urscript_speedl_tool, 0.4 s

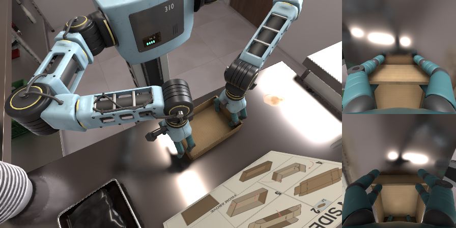R -22 546 223, -5 100 -3, -53 0 85, 78, tips 19 -48 132, 19 46 132, -19 46 132, -19 -47 132. L 171 599 343, 4 100 3, 53 1 -85, 59, tips 19 37 131, 19 -38 131, -19 -37 132, -19 38 131. Base. Camera 617, -6 86 50, 100 7 0

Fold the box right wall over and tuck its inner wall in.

speedl(in_tool([0.089, 0.049, -0.169, -0.02, -0.12, 0.00]), a=5) # right
rq_move(0) # right
set_thumb([0.000, -0.010, 0.000]) # right
set_index([0.000, 0.011, 0.000]) # right
set_middle([0.000, 0.001, 0.002]) # right
set_ring([0.000, -0.004, 0.001]) # right
speedl(in_tool([0.008, -0.002, -0.127, 0.00, 0.00, 0.00]), a=5) # left
rq_move(120) # left
set_thumb([0.000, 0.000, 0.000]) # left
set_index([0.000, 0.000, 0.000]) # left
set_middle([0.000, -0.001, -0.004]) # left
set_ring([0.000, 0.001, -0.005]) # left
set_base([0.000, 0.000, 0.000])
